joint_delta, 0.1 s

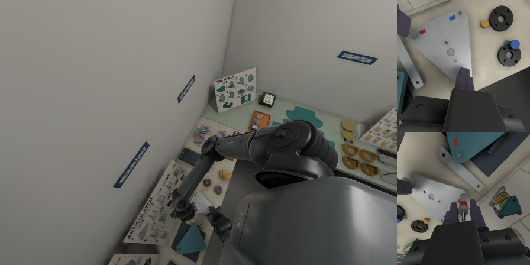R joints 32 13 -93 80 -56 -51 0, 228 -6 77, 0 0 -100, 62 79 0, 27. L joints -17 7 -73 76 37 -37 8, 107 -69 42, 34 -22 -91, -55 -84 0, 0. Torso joints 744. Base. Camera 188 -58 1019, 21 -43 -88, -90 -43 0

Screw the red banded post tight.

R535493450503502530389500 L501498501494497503503501 B500500500
